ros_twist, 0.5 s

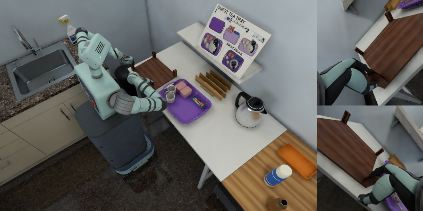R 356 28 62, 0 0 -100, 99 -13 0, 61, tips 13 10 104, 17 78 107, 2 89 104. L 388 317 64, 0 -1 -100, -100 6 0, 8, tips 12 -29 103, 18 -54 106, 3 -47 103. Base. Camera -117 -917 1318, 29 49 -83, 80 -60 -8

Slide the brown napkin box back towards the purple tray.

right_twist: {linear: {x: -0.021, y: 0.015, z: 0.001}, angular: {x: 0.00, y: 0.00, z: -0.08}}
right_gripper: {position: 0.060}
right_thumb: {thumb_x: 0.000, thumb_y: 0.000, thumb_z: 0.000}
right_index: {index_x: 0.003, index_y: 0.002, index_z: 0.000}
right_middle: {middle_x: 0.000, middle_y: 0.000, middle_z: 0.000}
left_twist: {linear: {x: 0.000, y: 0.000, z: 0.000}, angular: {x: 0.00, y: 0.00, z: 0.00}}
left_gripper: {position: 0.000}
left_thumb: {thumb_x: 0.000, thumb_y: 0.000, thumb_z: 0.000}
left_index: {index_x: 0.000, index_y: 0.000, index_z: 0.000}
left_middle: {middle_x: 0.000, middle_y: 0.000, middle_z: 0.000}
cmd_vel: {linear: {x: 0.000, y: 0.000}, angular: {z: 0.000}}
